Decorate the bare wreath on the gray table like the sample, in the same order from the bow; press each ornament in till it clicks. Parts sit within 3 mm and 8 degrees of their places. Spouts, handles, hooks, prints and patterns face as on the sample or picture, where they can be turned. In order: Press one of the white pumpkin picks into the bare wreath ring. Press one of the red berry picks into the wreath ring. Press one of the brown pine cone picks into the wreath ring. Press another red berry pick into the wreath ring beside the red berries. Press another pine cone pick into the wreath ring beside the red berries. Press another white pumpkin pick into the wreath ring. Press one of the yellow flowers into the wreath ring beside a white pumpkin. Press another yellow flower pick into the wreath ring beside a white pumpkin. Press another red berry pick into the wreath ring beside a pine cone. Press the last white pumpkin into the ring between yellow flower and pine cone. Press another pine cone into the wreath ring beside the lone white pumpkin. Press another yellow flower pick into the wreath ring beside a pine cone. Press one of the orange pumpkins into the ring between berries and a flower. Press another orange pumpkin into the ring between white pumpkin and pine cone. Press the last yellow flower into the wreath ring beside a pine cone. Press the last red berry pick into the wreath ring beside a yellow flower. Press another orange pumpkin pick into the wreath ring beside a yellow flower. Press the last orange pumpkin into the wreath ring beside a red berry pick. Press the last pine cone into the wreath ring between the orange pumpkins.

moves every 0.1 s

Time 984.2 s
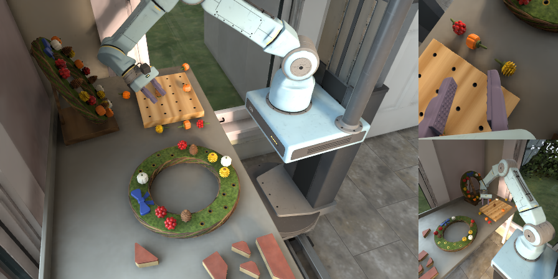C544 R456654461563570465453499412040e489569485

R471499550507499513500
R471501549507499513500
R472502550507499514500
R471503550507498514500
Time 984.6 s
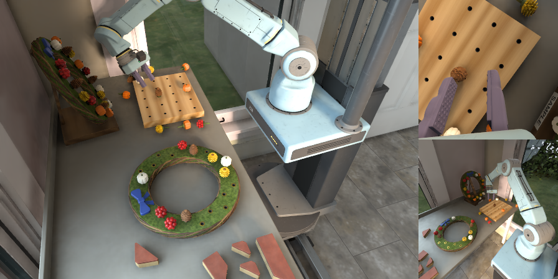C544 R443654484548584474454499411040e489569491

R471504550507498514500
R471507549507499514500
R474510547507499513500
R478514538506499511500
